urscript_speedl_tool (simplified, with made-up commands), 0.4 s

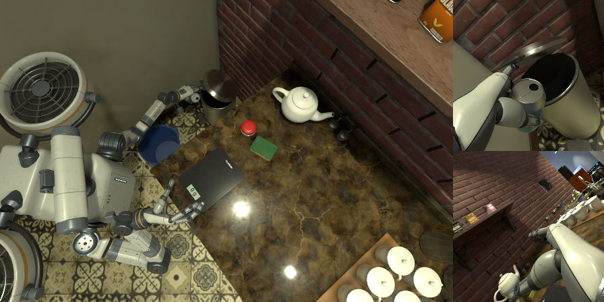R -136 694 49, 63 -8 78, 73 -30 -62, 96, tips 15 -12 123, 21 106 124, 4 106 125, -13 107 122, -28 104 102. L -215 1277 680, 23 96 15, -72 28 -64, 82, tips 20 -21 128, 27 -144 96, 1 -94 128, -17 -87 125, -29 -104 102. Camera 1697, -1 97 26, 100 1 0

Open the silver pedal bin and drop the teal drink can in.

right: speedl(in_tool([0.000, 0.000, 0.000, 0.00, 0.00, 0.00]), a=5)
right: rq_move(0)
right: set_thumb([0.000, 0.000, 0.000])
right: set_index([0.000, 0.000, 0.000])
right: set_middle([0.000, 0.000, 0.000])
right: set_ring([0.000, 0.000, 0.000])
right: set_little([0.000, 0.000, 0.000])
left: speedl(in_tool([0.052, -0.160, -0.063, 0.33, 0.09, -0.04]), a=5)
left: rq_move(77)
left: set_thumb([0.000, 0.000, 0.000])
left: set_index([0.000, 0.000, 0.000])
left: set_middle([0.000, 0.000, 0.000])
left: set_ring([0.000, 0.000, 0.000])
left: set_little([0.000, 0.000, 0.000])
